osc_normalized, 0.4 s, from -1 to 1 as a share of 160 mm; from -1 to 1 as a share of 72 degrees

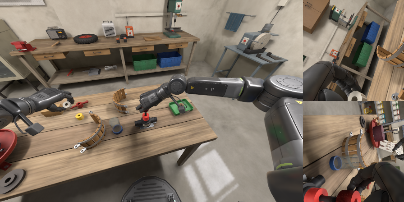R 462 -2 169, 48 24 -84, -45 89 0, 33, tips 15 22 124, 24 69 125, 6 70 125, -10 42 56, -22 42 51. L 446 360 236, 46 15 -88, -79 51 -33, 23, tips 15 -27 124, 24 -64 126, 6 -65 125, -10 -43 56, -22 -42 51. Base. Head -4 42. Camera 103 -5 584, 70 -6 -71, -8 -100 1

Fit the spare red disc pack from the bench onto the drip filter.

[-0.004, 0.002, -0.174, 0.000, 0.000, 0.000, 0.62, 0.000, 0.000, 0.000, 0.000, 0.000, 0.000, 0.000, 0.000, 0.000, 0.000, 0.000, 0.000, 0.000, 0.000, 0.000, 0.000, 0.000, 0.000, 0.000, 0.000, 0.000, 0.84, 0.000, 0.000, 0.000, 0.000, 0.000, 0.000, 0.000, 0.000, 0.000, 0.000, 0.000, 0.000, 0.000, 0.000, 0.000, 0.000, 0.000, 0.000, 0.000, 0.000]
